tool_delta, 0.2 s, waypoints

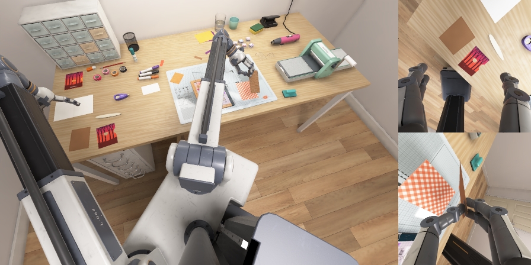R 280 665 696, 70 61 -37, 55 -79 -28, 0, tips 0 -6 144, 12 7 146, -12 7 146. L -568 573 361, 0 100 0, 48 0 88, 126, tips 0 75 145, 12 -74 147, -12 -74 147. Camera 799, 0 90 45, 100 0 0

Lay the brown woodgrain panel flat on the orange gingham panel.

R502489510500500501500t500507497i500489495m500489495 L500500500500500500500
